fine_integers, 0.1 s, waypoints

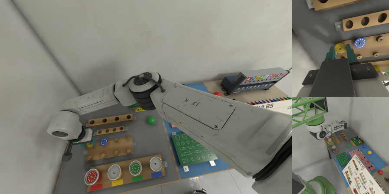R 805 308 39, 0 0 -100, -41 -91 0, 38. Base. Camera 506 153 616, 53 -35 -77, -55 -83 0
80548,30770,3925,-30677,6582,1,3825,0,0,0

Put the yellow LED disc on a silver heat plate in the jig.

79961,30542,5767,-30740,6495,22,3625,25,-32,0
